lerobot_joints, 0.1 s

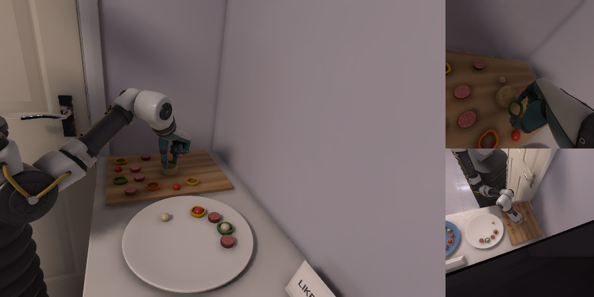R joints 10 6 110 11 -83 -6, 484 -242 78, 0 0 -100, 99 16 0, 22, tips 15 20 125, 15 70 126, 7 44 66, -10 41 59, -21 41 54. Torso joints 438. Base. Camera -52 -700 432, 82 43 -39, 50 -86 11
{"j1.pos": 10.5, "j2.pos": 6.3, "j3.pos": 109.6, "j4.pos": 11.1, "j5.pos": -82.8, "j6.pos": -5.8, "grip.pos": 22, "thumb_x.pos": 14.9, "thumb_y.pos": 20.3, "thumb_z.pos": 124.5, "index_x.pos": 14.8, "index_y.pos": 70.2, "index_z.pos": 125.7, "middle_x.pos": 6.6, "middle_y.pos": 43.6, "middle_z.pos": 66.1, "ring_x.pos": -9.5, "ring_y.pos": 40.8, "ring_z.pos": 59.3, "little_x.pos": -21.3, "little_y.pos": 40.6, "little_z.pos": 53.8, "t1.pos": 438.1, "forward.pos": 0.0, "left.pos": 0.0, "turn_left.pos": 0.0}

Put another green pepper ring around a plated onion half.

{"j1.pos": 0.5, "j2.pos": 17.1, "j3.pos": 118.7, "j4.pos": 17.2, "j5.pos": -80.6, "j6.pos": 3.3, "grip.pos": 7, "thumb_x.pos": 15.1, "thumb_y.pos": 27.1, "thumb_z.pos": 123.6, "index_x.pos": 15.3, "index_y.pos": 63.9, "index_z.pos": 124.5, "middle_x.pos": 6.6, "middle_y.pos": 43.6, "middle_z.pos": 66.0, "ring_x.pos": -9.6, "ring_y.pos": 41.0, "ring_z.pos": 59.1, "little_x.pos": -20.9, "little_y.pos": 40.6, "little_z.pos": 53.7, "t1.pos": 438.1, "forward.pos": 0.0, "left.pos": 0.0, "turn_left.pos": 0.0}
